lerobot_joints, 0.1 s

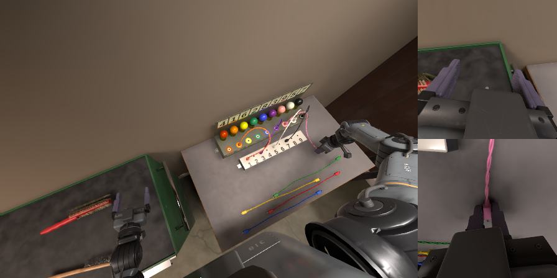R joints 10 71 -59 42 -43 15 48, 170 -753 13, -6 -3 -100, 24 -97 1, 18. L joints -50 6 6 137 -10 -20 -3, 351 247 250, 91 -12 -40, -21 -96 -18, 94. Torso joints 581. Base. Head -25 68. Camera 211 -24 888, 33 -16 -93, -42 -91 0
{"right_j1.pos": 9.6, "right_j2.pos": 70.5, "right_j3.pos": -59.1, "right_j4.pos": 41.9, "right_j5.pos": -43.4, "right_j6.pos": 15.0, "right_j7.pos": 47.7, "right_grip.pos": 19, "left_j1.pos": -49.6, "left_j2.pos": 6.0, "left_j3.pos": 5.6, "left_j4.pos": 137.1, "left_j5.pos": -10.0, "left_j6.pos": -20.4, "left_j7.pos": -2.9, "left_grip.pos": 100, "t1.pos": 580.7, "forward.pos": 0.0, "left.pos": 0.0, "turn_left.pos": 0.0, "pan.pos": -24.9, "tilt.pos": 68.4}

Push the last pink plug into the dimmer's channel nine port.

{"right_j1.pos": 16.4, "right_j2.pos": 68.9, "right_j3.pos": -63.6, "right_j4.pos": 41.8, "right_j5.pos": -50.7, "right_j6.pos": 7.3, "right_j7.pos": 44.0, "right_grip.pos": 19, "left_j1.pos": -49.6, "left_j2.pos": 6.1, "left_j3.pos": 5.6, "left_j4.pos": 137.1, "left_j5.pos": -10.0, "left_j6.pos": -20.4, "left_j7.pos": -2.8, "left_grip.pos": 100, "t1.pos": 580.7, "forward.pos": 0.0, "left.pos": 0.1, "turn_left.pos": 0.0, "pan.pos": -24.8, "tilt.pos": 68.4}
